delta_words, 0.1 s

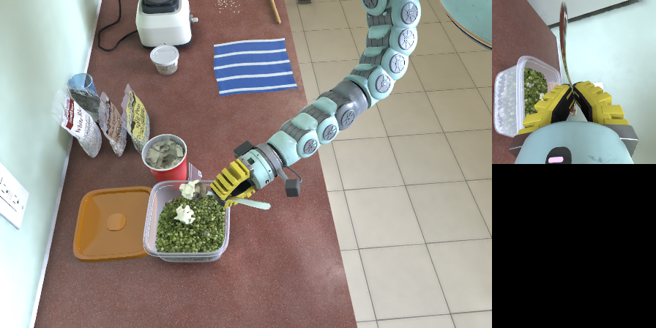R -57 636 363, -80 13 -59, -15 -99 -3, 0. Camera 802, -1 83 56, 100 2 0

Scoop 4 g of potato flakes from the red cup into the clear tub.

R right 15 up 2 near 18 tipnear 2 ccw 3 tipright 3
